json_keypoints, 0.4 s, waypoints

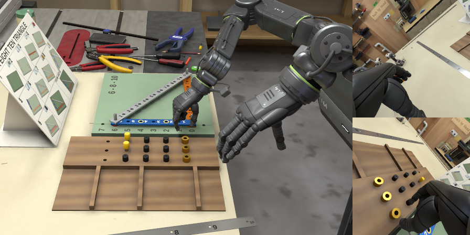R 464 -222 74, 0 0 -100, 97 26 0, 20, tips 13 17 105, 13 62 105, 5 36 62, -8 34 55, -18 33 50. L 471 319 393, 0 0 -100, -100 0 0, 81, tips 13 10 103, 18 -89 104, 3 -90 105, -11 -90 102, -24 -88 86. Base. Camera 710 879 829, -16 -82 -54, -98 17 3
{"right": {"points": [463.6, -222.0, 193.8, 444.4, -227.1, 73.7, 483.1, -216.9, 73.8], "thumb": [12.5, 16.6, 104.6], "index": [12.9, 62.0, 105.2], "middle": [4.6, 36.5, 62.5], "ring": [-8.1, 33.6, 55.4], "little": [-17.8, 33.2, 49.7]}, "left": {"points": [471.4, 319.3, 513.3, 420.8, 319.1, 393.4, 521.4, 319.1, 393.2], "thumb": [12.6, 10.4, 103.3], "index": [17.7, -89.1, 104.2], "middle": [3.4, -89.6, 105.2], "ring": [-10.5, -90.1, 102.1], "little": [-23.7, -87.9, 85.7]}, "base": [0.0, 0.0, 0.000]}

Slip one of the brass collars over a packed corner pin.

{"right": {"points": [461.7, -215.0, 158.0, 442.1, -219.8, 38.1, 480.4, -208.6, 38.0], "thumb": [12.6, 16.3, 105.1], "index": [12.8, 62.1, 105.0], "middle": [4.6, 36.5, 62.6], "ring": [-8.1, 33.7, 55.5], "little": [-17.3, 33.2, 49.1]}, "left": {"points": [471.3, 319.3, 513.2, 420.9, 319.1, 393.3, 521.5, 319.2, 393.2]}, "base": [0.2, -0.1, 0.000]}
